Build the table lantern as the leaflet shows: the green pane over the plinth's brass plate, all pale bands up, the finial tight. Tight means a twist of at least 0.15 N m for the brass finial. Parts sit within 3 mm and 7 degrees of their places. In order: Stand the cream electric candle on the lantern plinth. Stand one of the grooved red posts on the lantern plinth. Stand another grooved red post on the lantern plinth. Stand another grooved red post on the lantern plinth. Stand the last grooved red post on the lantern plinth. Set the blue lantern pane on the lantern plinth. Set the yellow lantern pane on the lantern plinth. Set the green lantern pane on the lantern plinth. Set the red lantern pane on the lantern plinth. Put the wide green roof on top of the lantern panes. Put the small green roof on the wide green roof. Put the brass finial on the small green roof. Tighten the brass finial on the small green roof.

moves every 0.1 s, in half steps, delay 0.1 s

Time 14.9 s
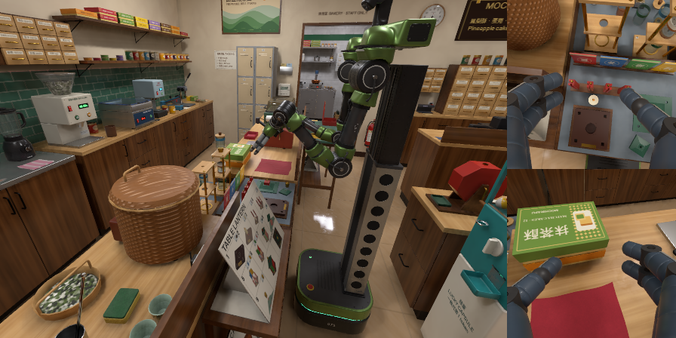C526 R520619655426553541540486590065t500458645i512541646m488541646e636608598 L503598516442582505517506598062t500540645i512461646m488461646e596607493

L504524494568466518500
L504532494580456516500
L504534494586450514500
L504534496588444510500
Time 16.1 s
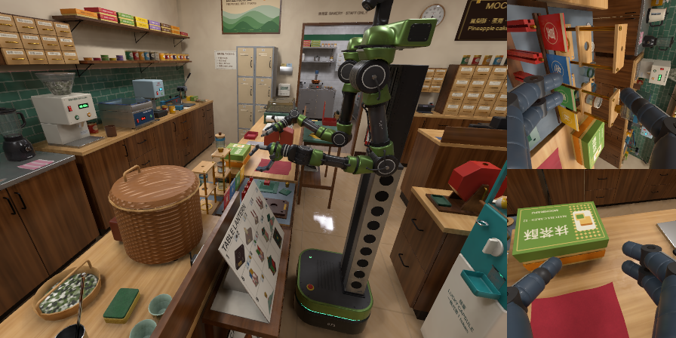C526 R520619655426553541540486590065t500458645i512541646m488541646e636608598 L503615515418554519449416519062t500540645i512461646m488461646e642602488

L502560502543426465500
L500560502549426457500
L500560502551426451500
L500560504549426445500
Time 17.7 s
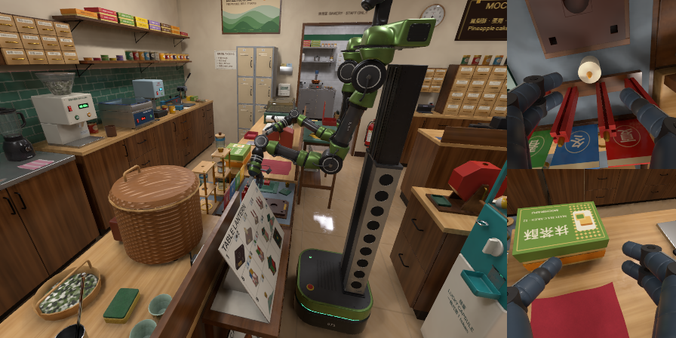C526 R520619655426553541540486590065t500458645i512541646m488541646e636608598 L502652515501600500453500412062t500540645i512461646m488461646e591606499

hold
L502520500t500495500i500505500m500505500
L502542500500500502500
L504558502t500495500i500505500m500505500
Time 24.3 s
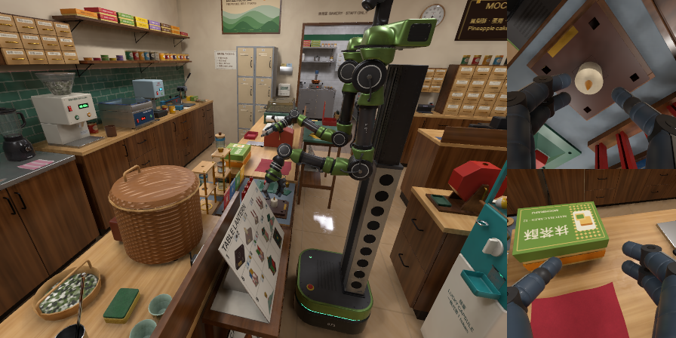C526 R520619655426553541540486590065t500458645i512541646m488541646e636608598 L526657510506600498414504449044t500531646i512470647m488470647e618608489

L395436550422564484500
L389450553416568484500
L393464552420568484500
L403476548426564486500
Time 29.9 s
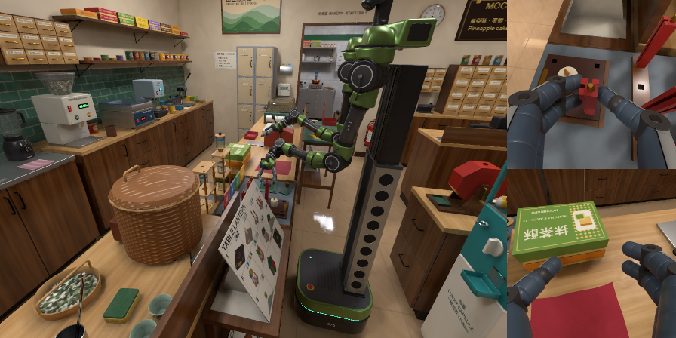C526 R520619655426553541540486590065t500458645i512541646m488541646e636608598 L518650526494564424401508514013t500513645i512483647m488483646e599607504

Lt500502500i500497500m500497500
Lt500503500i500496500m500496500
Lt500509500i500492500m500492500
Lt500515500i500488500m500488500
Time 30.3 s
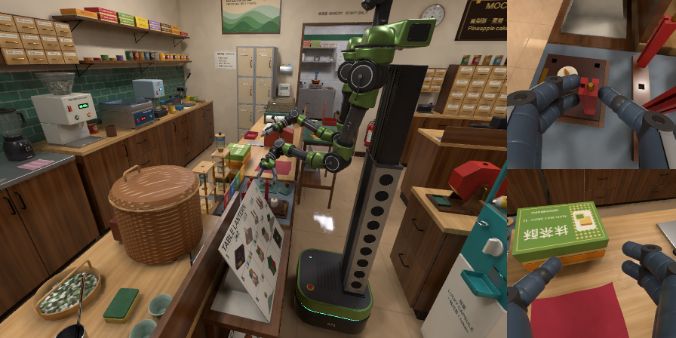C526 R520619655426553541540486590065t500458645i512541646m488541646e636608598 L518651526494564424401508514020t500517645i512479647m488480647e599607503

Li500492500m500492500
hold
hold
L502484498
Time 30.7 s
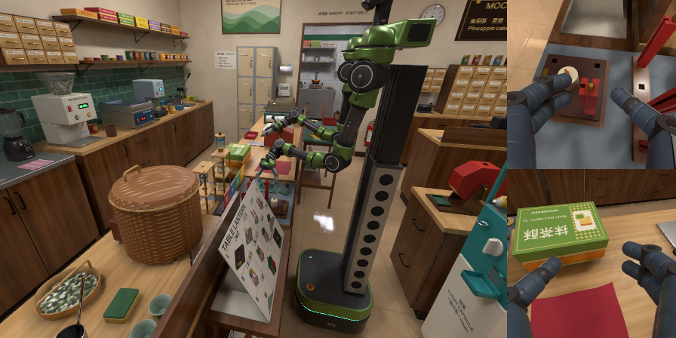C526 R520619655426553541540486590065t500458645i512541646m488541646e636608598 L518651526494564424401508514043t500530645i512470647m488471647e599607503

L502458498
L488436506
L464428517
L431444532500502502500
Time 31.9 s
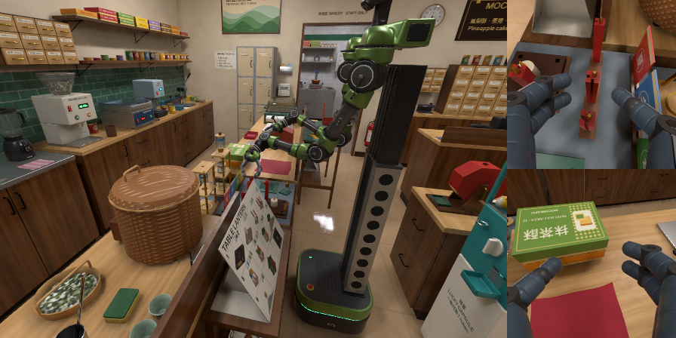C526 R520619655426553541540486590065t500458645i512541646m488541646e636608598 L496644536491564424402506516043t500531645i512470647m488470647e582600517

hold
hold
hold
L500498498
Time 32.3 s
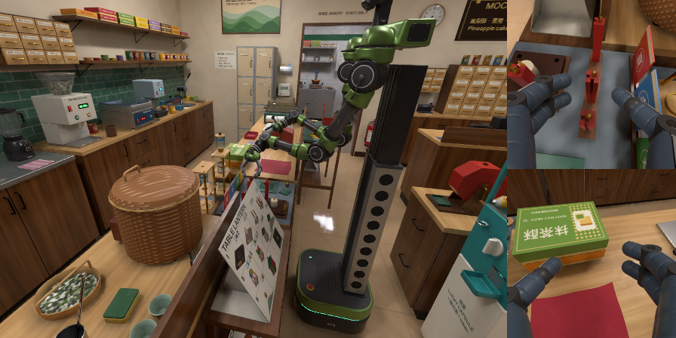C526 R520619655426553541540486590065t500458645i512541646m488541646e636608598 L496644537490564424402505517043t500531645i512470647m488470647e582600517

L500498498
hold
hold
hold
L500512486t500496501i500505500m500505500
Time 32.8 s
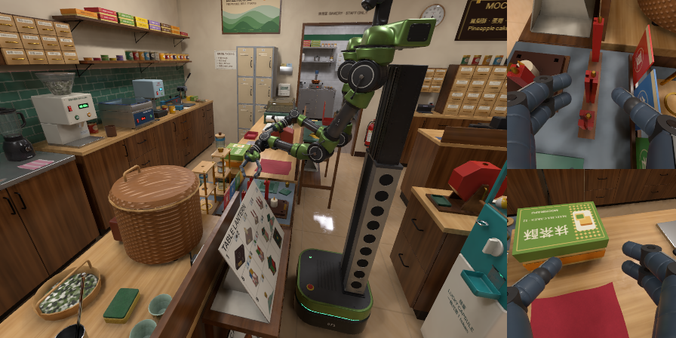C526 R520619655426553541540486590065t500458645i512541646m488541646e636608598 L496644537490564424402505517043t500531645i512470647m488470647e582600517

L499526474500500502500i500506500
L499536466t500495500i500506500m500505500
L499538466t500494500i500506500m500505500
L499534468t500494500i500506500m500505500
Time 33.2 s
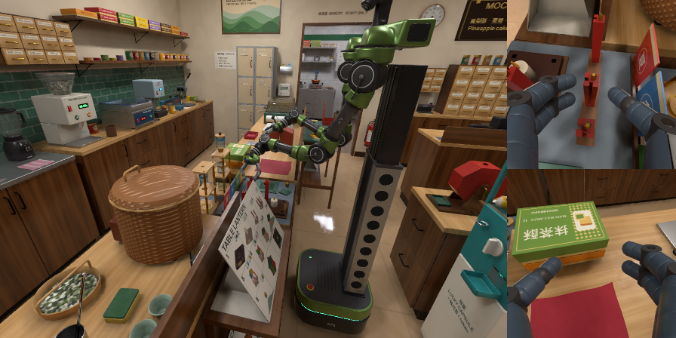C526 R520619655426553541540486590065t500458645i512541646m488541646e636608598 L495648533490564424402504517033t500526646i512476647m488476647e583601516

L501528474t500494500i500506500m500505500
L500516482t500494500i500506500m500505500
Lt500494500i500506500m500505500
L500502496t500494500i500506500m500506500
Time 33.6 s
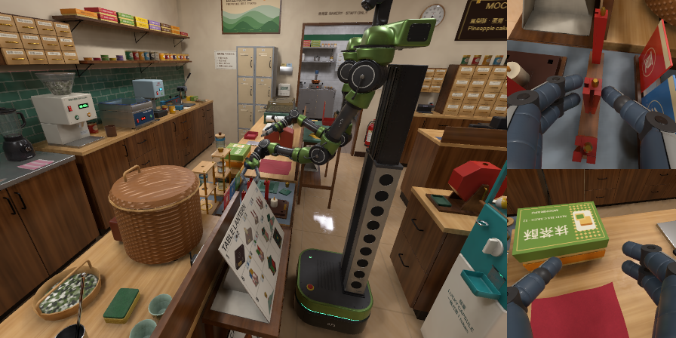C526 R520619655426553541540486590065t500458645i512541646m488541646e636608598 L495652529490564424402504517019t500519646i512483647m488481647e583602514

Lt500497500i500506500m500506500
Lt500498499i500502499m500501499
Lt500489495i500508496m500507497
Lt500480490i500515493m500513494
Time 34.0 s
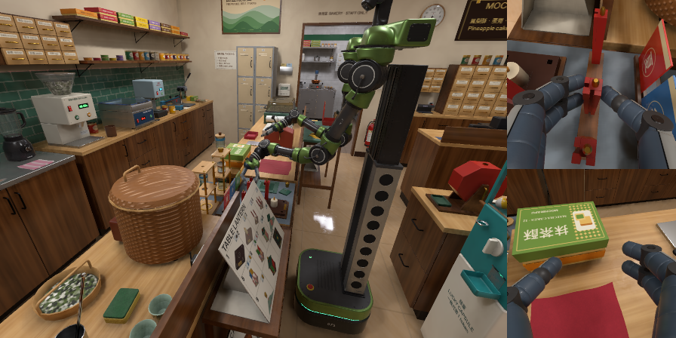C526 R520619655426553541540486590065t500458645i512541646m488541646e636608598 L495652529490564424402504517015t500517646i512485647m488484647e583602514

L502496498t500475487i500520491m500519492
L502476498
L504456494t500477489
L519442476t500478489
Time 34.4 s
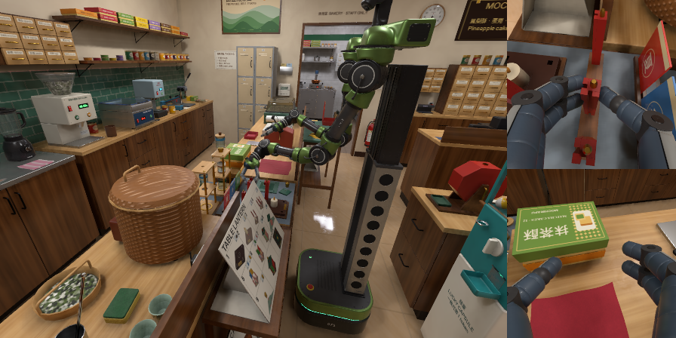C526 R520619655426553541540486590065t500458645i512541646m488541646e636608598 L495651529490564424402504517012t500514644i512486647m488485646e584602514

L535442451i500521491
L558456419500498498500
L570470398
L577486390
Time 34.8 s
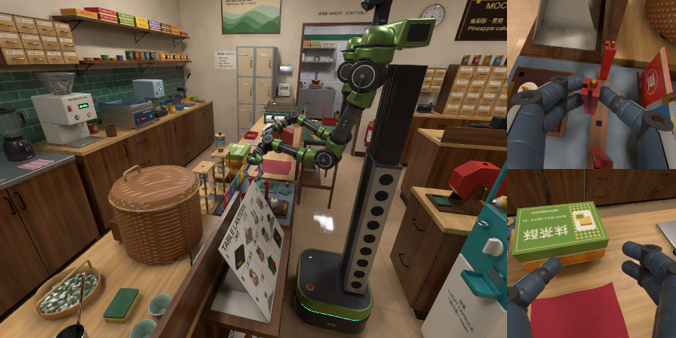C526 R520619655426553541540486590065t500458645i512541646m488541646e636608598 L501642521490564424402505517012t500514644i512486647m488485646e590605508

L570498398498498498500
L558510419
L541516441
L525514467
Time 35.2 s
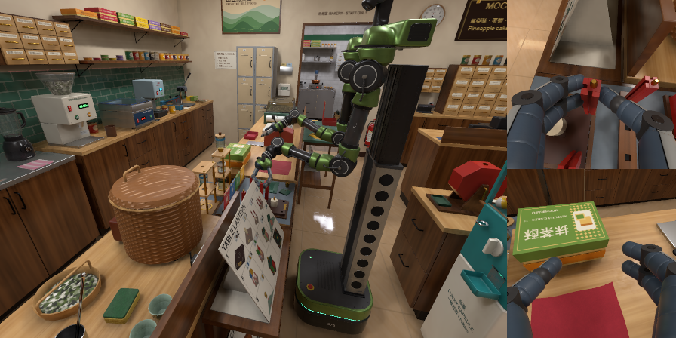C526 R521619655426552541540486590065t500458645i512541646m488541646e636608598 L511642505491565424401506516012t500514644i512486647m488485646e603608496

hold
L504502494500498500500
L502500498
hold
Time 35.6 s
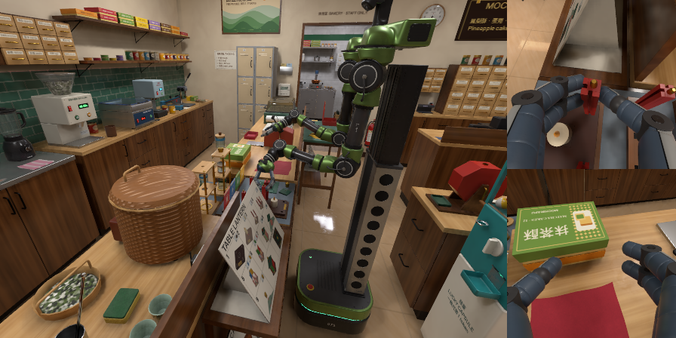C526 R520619655426553541540486590065t500458645i512541646m488541646e636608598 L513644502492564424401506515012t500514644i512486647m488485646e607608494

hold
hold
L502504500498496500500
L502510500498494500500
L502516500498494500500
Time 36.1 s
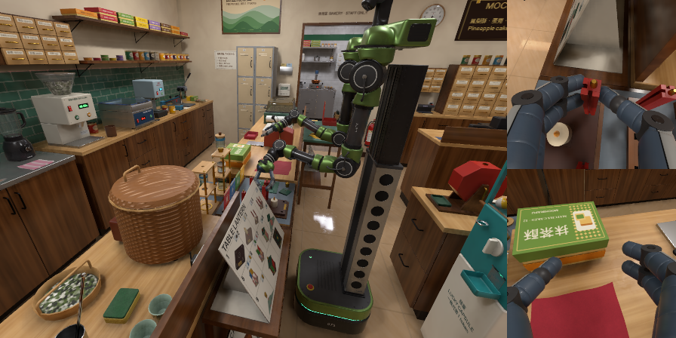C526 R520619655426553541540486590065t500458645i512541646m488541646e636608598 L513644502493564423401506514012t500514644i512486647m488485646e607608494

L502520498500496500500
L502522498
L502524498
L502520500
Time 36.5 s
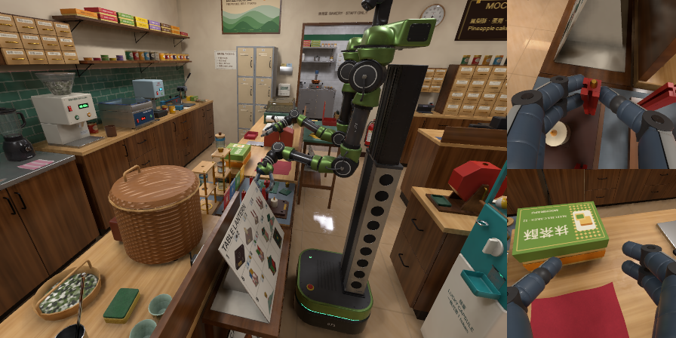C526 R520619655426553541540486590065t500458645i512541646m488541646e636608598 L514648502495564423401506512012t500514644i512486647m488485646e606608495

L502516500
L502510500
hold
hold
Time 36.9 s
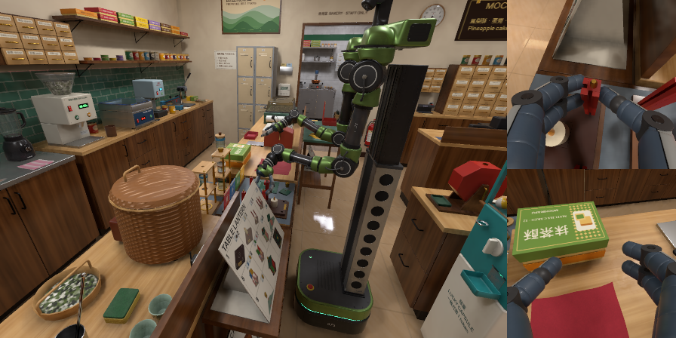C526 R520619655426553541540486590065t500458645i512541646m488541646e636608598 L514650502495564423401506512012t500514644i512486647m488485646e605608495

Lt500479490i500521490m500519491
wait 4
L502500498
hold
hold
Lt500489496i500511496m500510496
Lt500499500i500501500m500501500
Lt500501500i500499500m500499500
L502500498t500502500i500497500m500497500
Lt500503500i500497500m500496500
Lt500508500i500491500m500492500
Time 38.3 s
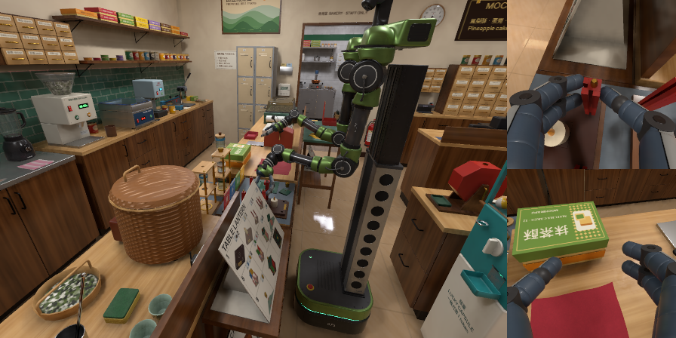C526 R520619655426553541540486590065t500458645i512541646m488541646e636608598 L514650502495564423401506512016t500517645i512484647m488483646e605608495

Lt500513500i500487499m500488500
hold
Li500494500
hold
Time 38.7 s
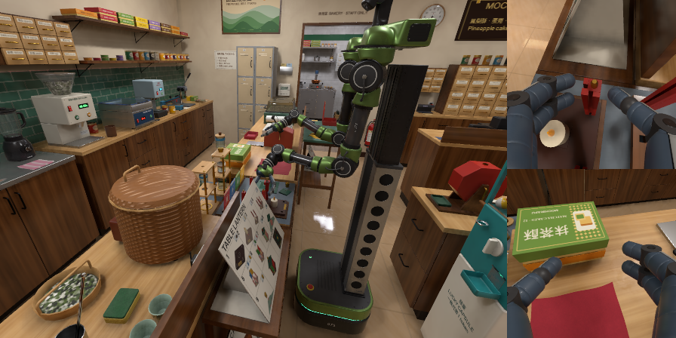C526 R520619655426553541540486590065t500458645i512541646m488541646e636608598 L514650502495564423401506512039t500528645i512472646m488472646e605608495

L502486498
L502466498
L498442500
L490428504
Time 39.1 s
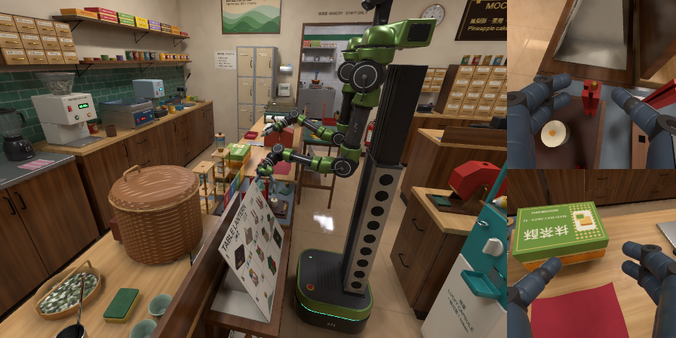C526 R520619655426553541540486590065t500458645i512541646m488541646e636608598 L514649502495564423401506512043t500531645i512470647m488470646e606608495

L464430511500502502500
L425444522500504502500
L395470532500506502500
L385498535502508502500
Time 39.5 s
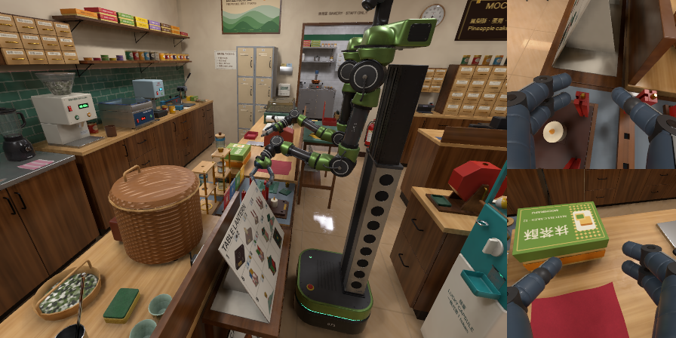C526 R521619655426553541540486590065t500458645i512541646m488541646e636608598 L509638504494564423401505513043t500531645i512470647m488470646e602608497

L403524530
L436542521502506502500
L468540509
L490526502
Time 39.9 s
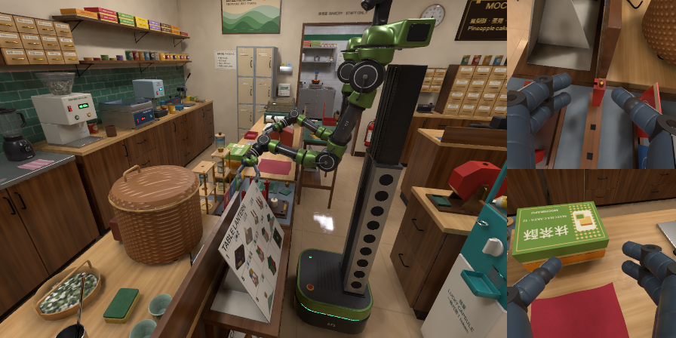C526 R520619655426553541540486590065t500458645i512541646m488541646e636608598 L491640509491564424401505516043t500531645i512470647m488470646e589605505

hold
hold
hold
hold
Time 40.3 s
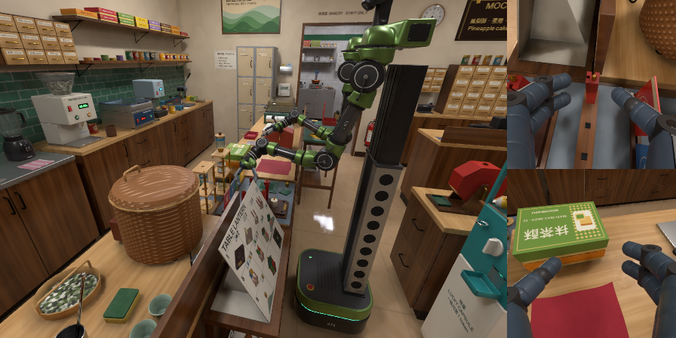C526 R521619655426553541540486590065t500458645i512541646m488541646e636608598 L490643509490564424402504517043t500531645i512470647m488470646e588605505

hold
L500514488t500496500i500505500m500504500
L499528476m500505500
L497538468t500496500i500505500
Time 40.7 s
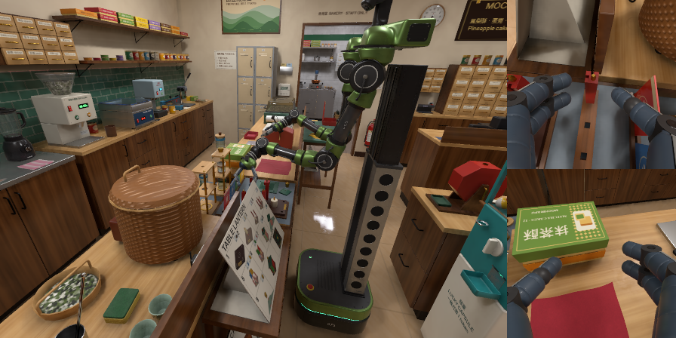C526 R520619655426553541540486590065t500458645i512541646m488541646e636608598 L490644509490564424402504517042t500530645i512471647m488471646e588605505

L497538466t500496500i500505500m500505500
L497534470t500496500i500505500m500505500
L499528474t500496500i500505500m500505500
L500518484t500496500i500505500m500505500
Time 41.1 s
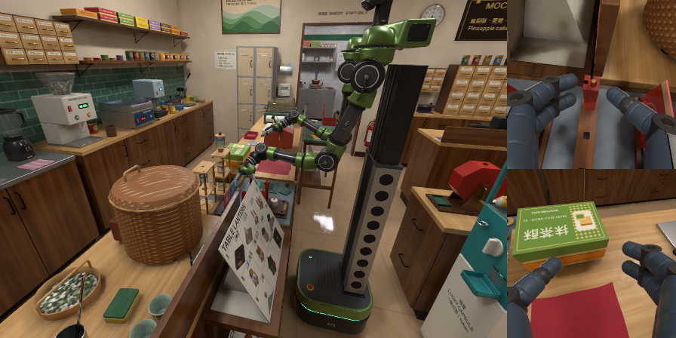C526 R520619655426553541540486590065t500458645i512541646m488541646e636608598 L489650504490564424402504517030t500524645i512478647m488477646e588605503

Lt500496500i500505500m500505500
Lt500496500i500505500m500505500
L502500498t500496500i500505500m500505500
Lt500496500i500506500m500505500
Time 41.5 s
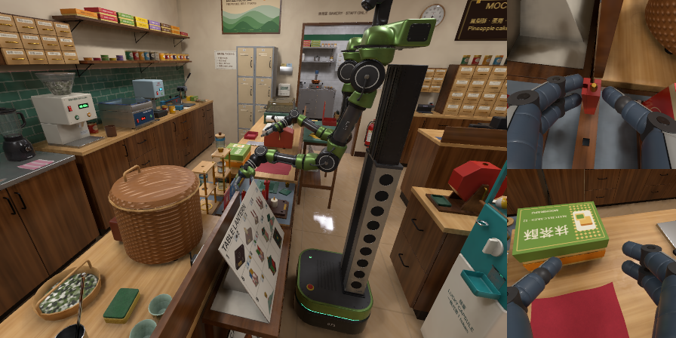C526 R520619655426553541540486590065t500458645i512541646m488541646e636608598 L489652502490564424402504517019t500520645i512483647m488483646e588605503

Lt500499500i500506499m500505500
Lt500497499i500504499m500503499
L502496498t500487495i500509496m500509496
L502476498t500478490i500515493m500515493
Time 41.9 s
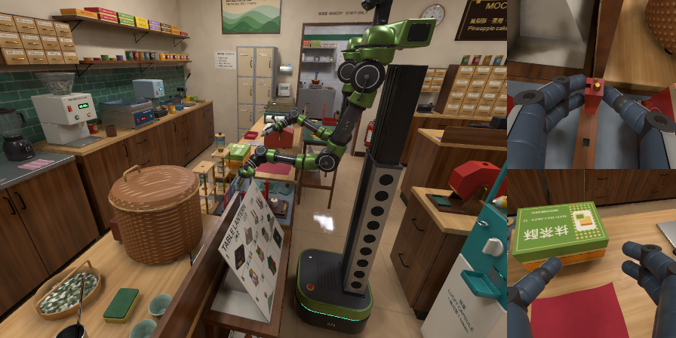C526 R520619655426553541540486590065t500458645i512541646m488541646e636608598 L489652502490564424402504517015t500519646i512487647m488486647e588605503

L506452500500502502500t500476488i500518491m500517492
L518432504500514520500t500477489
L538424509497530540500i500519491m500518492
L560422511493550558500t500478490
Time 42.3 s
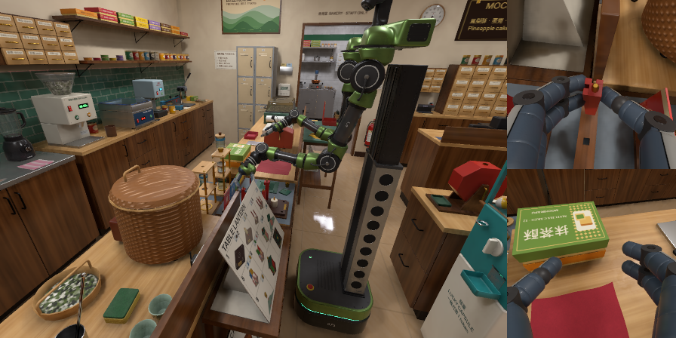C526 R520619655426553541540486590065t500458645i512541646m488541646e636608598 L489647503487564424402502519012t500516644i512487646m488487646e591606502

L576422514487564564500
L588422516483576562500
L594422518477584553500
L602424522475590539500
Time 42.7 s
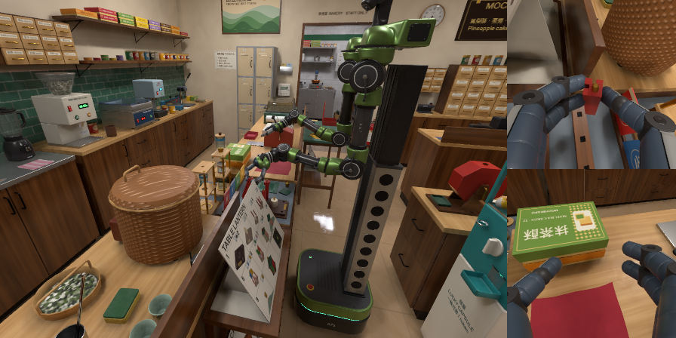C526 R521619655426553541540486590065t500458645i512541646m488541646e636608598 L498634505445549432417473548012t500516644i512487646m488487646e617608487

L603426524473590527500
L593444524480576514500
L578462520486558504500
L562472517492542498500
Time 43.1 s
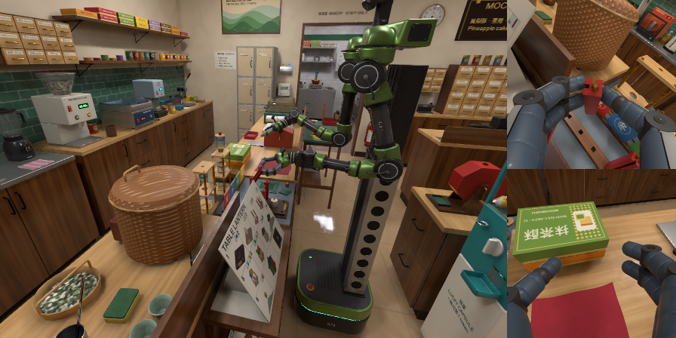C526 R520619655426553541540486590065t500458645i512541646m488541646e636608598 L513621509412528463455469584012t500516644i512487646m488487646e644599471

L552474515494534496500
L548478513496532494500
L562484517488540486500
L584496522475552475500
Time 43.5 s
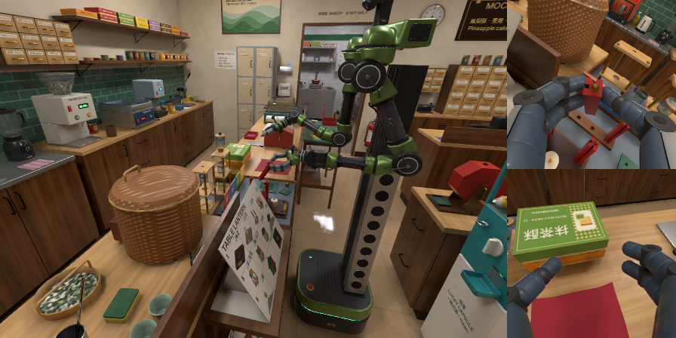C526 R520619655426553541540486590065t500458645i512541646m488541646e636608598 L523617512406529482474474593012t500516644i512487646m488487646e657592470

L597530526463558465500
L595572526455556455500
L576606520459544453500
L550622511469530457500
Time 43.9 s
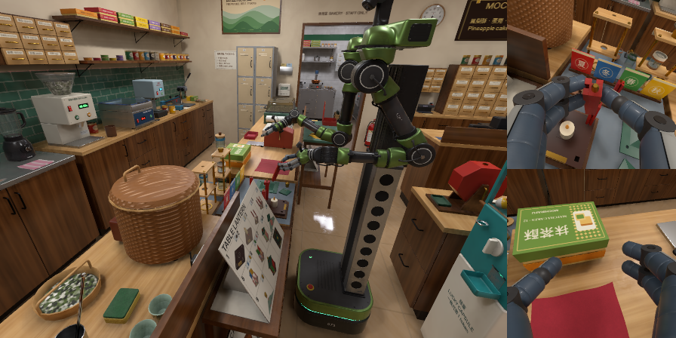C526 R521619655426552541540486590065t500458645i512541646m488541646e636608598 L537620517410543503500492600012t500516644i512487646m488487646e670585478

L526614505481518466500
L512594502489510476500
L504562502
L504534500498502492500
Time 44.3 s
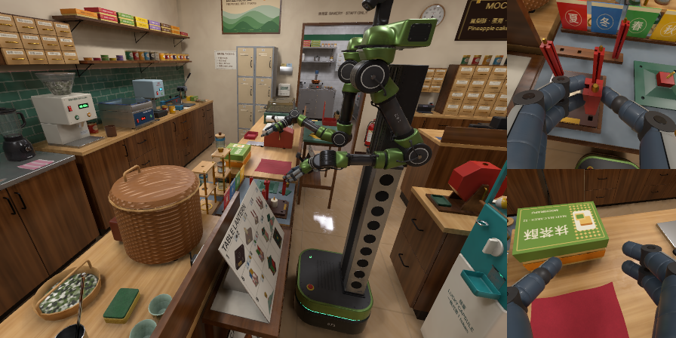C526 R520619655426553541540486590065t500458645i512541646m488541646e636608598 L543639519421561508514505599012t500516644i512487646m488487646e668587481

hold
hold
hold
hold
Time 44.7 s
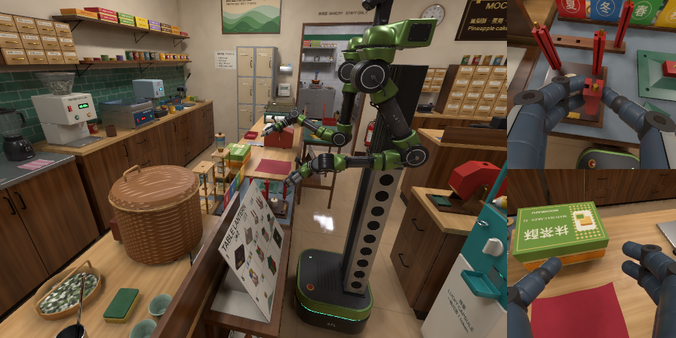C526 R521619655426553541540486590065t500458645i512541646m488541646e636608598 L544644519424564508515506599012t500516644i512487646m488487646e666588482

hold
hold
L500500500
hold
L500500500
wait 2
L500504498
L500510498502498502500
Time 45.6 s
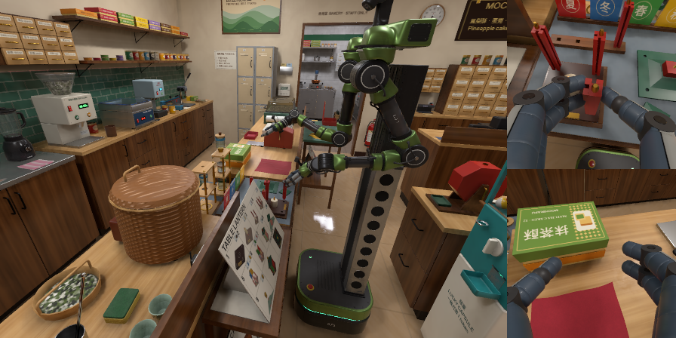C526 R520619655426553541540486590065t500458645i512541646m488541646e636608598 L543644519424564508515506599012t500516644i512487646m488487646e666588482

L500516498
L502520498
L502522498
L502524498
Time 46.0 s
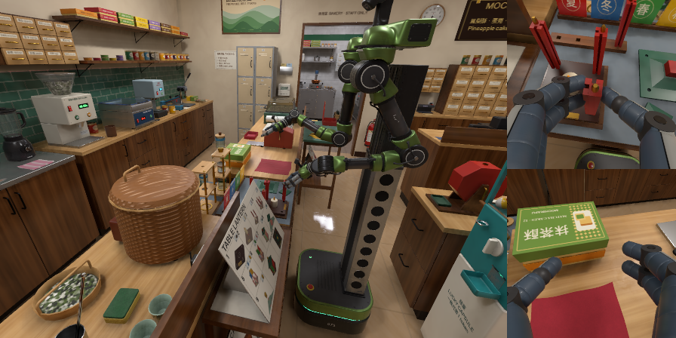C526 R520619655426553541540486590065t500458645i512541646m488541646e636608598 L543647519423564508514505599012t500516644i512487646m488487646e666589482

L500522500
L502518500
Lt500479490
L502504500
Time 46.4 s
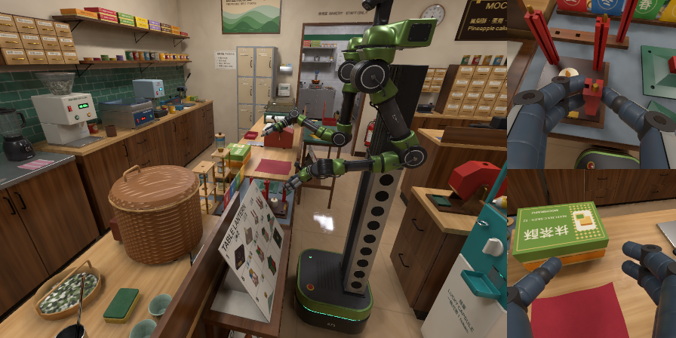C526 R520619655426553541540486590065t500458645i512541646m488541646e636608598 L543650519423564508514505599012t500516644i512487646m488487646e665589482

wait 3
Lt500484494i500515494m500514494
Lt500495498i500505498m500505498
Lt500501500i500499500m500499500
Lt500502500i500498500m500498500
Lt500503500i500497500m500497500
Lt500504500i500496500m500496500
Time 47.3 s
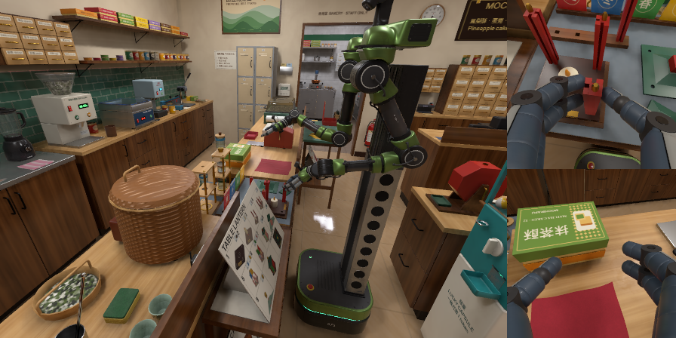C526 R521619655426553541540486590065t500458645i512541646m488541646e636608598 L543650519423564508514505599017t500519645i512485647m488485646e665589482

Lt500513501i500486500m500487500
Lt500511501m500487500
Li500490500
hold
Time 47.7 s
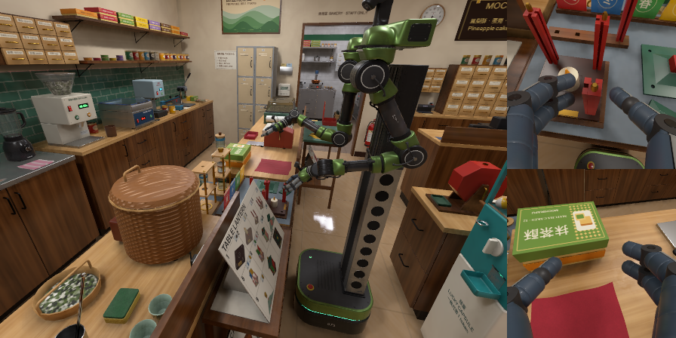C526 R520619655426553541540486590065t500458645i512541646m488541646e636608598 L543650519423564508514505599040t500530645i512473647m488473647e665589482

hold
hold
L500496498
L500476498
L498452500
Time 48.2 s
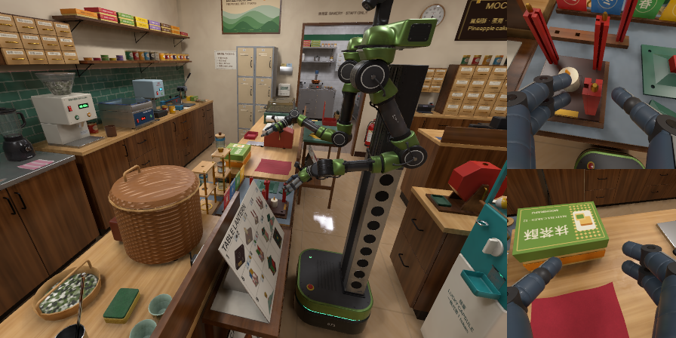C526 R520619655426553541540486590065t500458645i512541646m488541646e636608598 L543650519423564508514505599044t500531645i512470647m488470647e665589482

L488432508
L472428517
L437440537500502498500
L403456554
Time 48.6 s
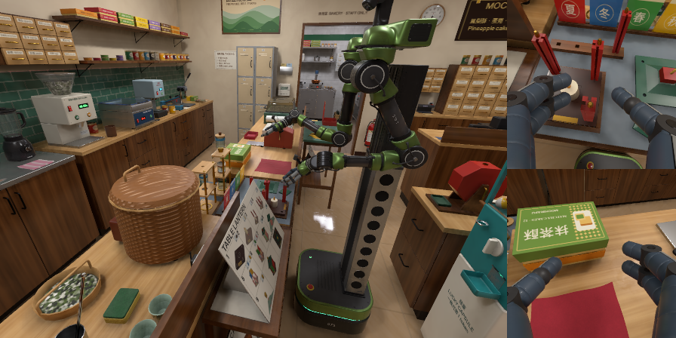C526 R521619655426552541540486590065t500458645i512541646m488541646e636608598 L541640520423564508514505599044t500531645i512470647m488470647e665589481

L376476569500504498500
L366490577
L372508575502504500500
L384522567
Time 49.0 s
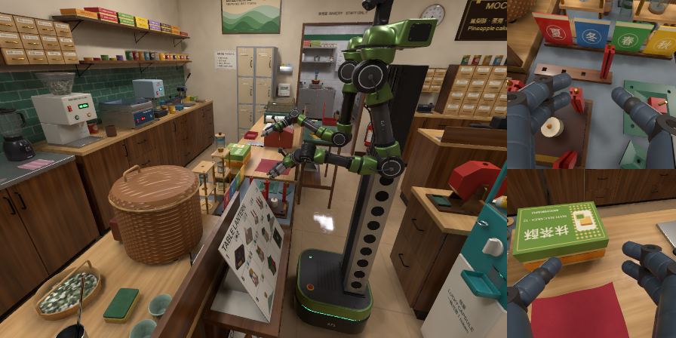C526 R520619655426553541540486590065t500458645i512541646m488541646e636608598 L521636531424564509516505599044t500531645i512470647m488470647e645600480

L417536550
L447540533500502500500
L476532515
hold
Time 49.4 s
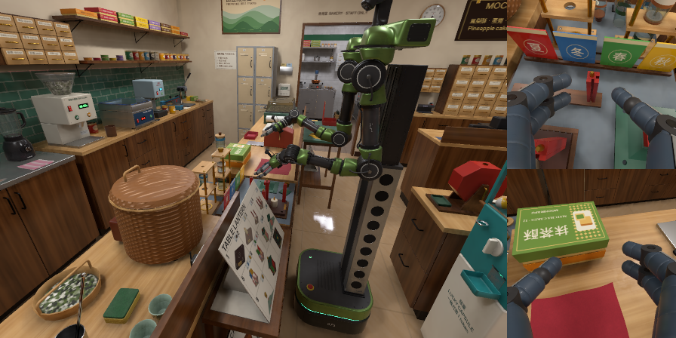C526 R520619655426553541540486590065t500458645i512541646m488541646e636608598 L507642540424564510517504598044t500531645i512470647m488470647e628606485

hold
hold
hold
L490514500t500495500i500506500m500505500
L478528501
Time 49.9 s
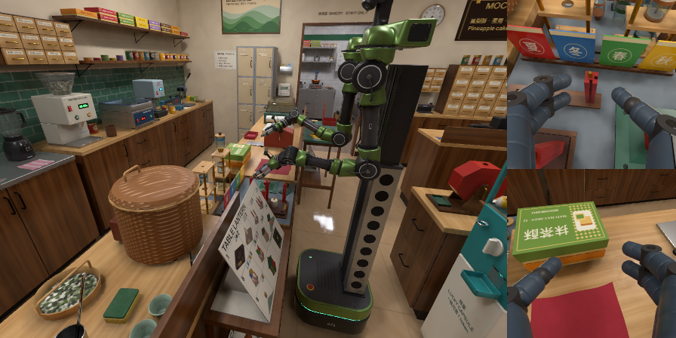C526 R520619655426553541540486590065t500458645i512541646m488541646e636608598 L506643540424564510517505598044t500531645i512470647m488470647e626606486

L470538503t500495500i500506500m500505500
L470538503t500495500i500506500m500505500
L474532503t500495500i500506500m500505500
L480528502t500495500i500506500m500505500
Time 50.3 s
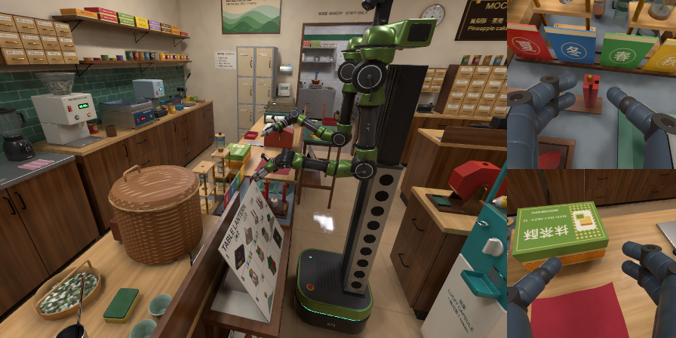C526 R520619655426553541540486590065t500458645i512541646m488541646e636608598 L502649541424564510517504598031t500525645i512477647m488476646e622607487

L488516500t500495500i500506500m500505500
Lt500495500i500506500m500505500
Lt500495500i500506500m500505500
Lt500495500i500506499m500505500
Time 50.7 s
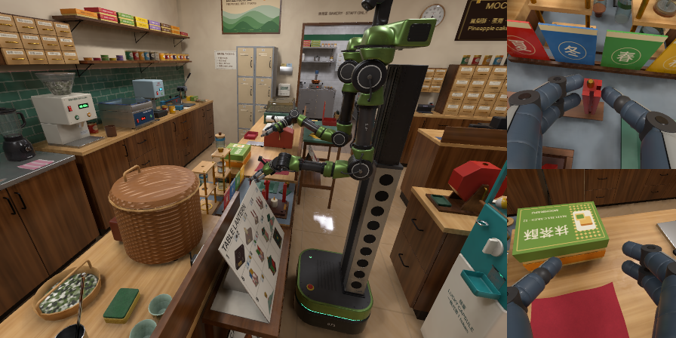C526 R520619655426553541540486590065t500458645i512541646m488541646e636608598 L499652541424564510517504598018t500519645i512484647m488482647e619607489

Lt500501500i500501499m500505500
Lt500495498i500505498m500503499
L500500500t500486494i500512495m500509496
L500496500t500477489i500518492m500514493
